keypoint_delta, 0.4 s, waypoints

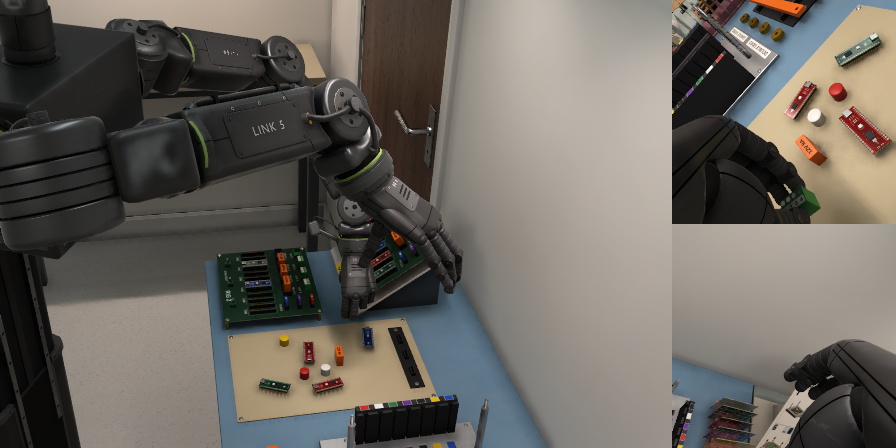R 97 518 727, 0 100 0, 97 0 -24, 81, tips 13 -10 103, 18 89 104, 3 90 105, -11 90 102, -24 88 86. L 53 944 1182, -1 99 14, -8 -14 99, 9, tips 13 -28 105, 20 -49 106, 5 -49 105, -8 -34 50, -18 -34 45. Base. Camera 1020, 2 54 84, 100 -3 0

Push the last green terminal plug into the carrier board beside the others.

R500500500500499501500499501 L475491601450495491473497521t501493498i499504499m500503499r500500500l500500500 B500500500
